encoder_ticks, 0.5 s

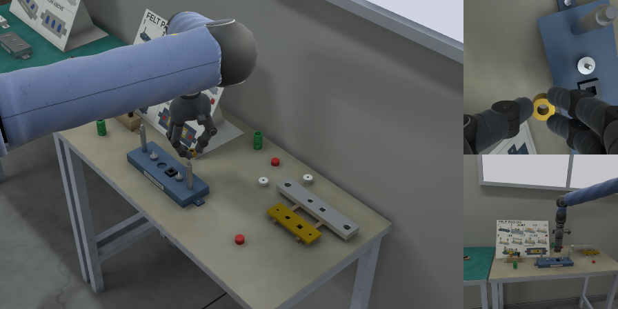R joints 92 41 -114 87 -68 2 -1, 830 -334 90, 0 -1 -100, -73 68 0, 13, tips 0 -19 177, 15 15 178, -15 18 178. Torso joints 810. Base. Camera -422 -1036 1221, 71 33 -63, 42 -91 0
3090,2513,756,3033,1274,2070,2034,13,0,-19,177,15,15,178,-15,18,178,810,0,0,2048

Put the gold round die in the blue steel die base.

3080,2472,735,3094,1306,2043,1935,0,0,-10,174,15,10,176,-15,10,176,817,0,0,2048
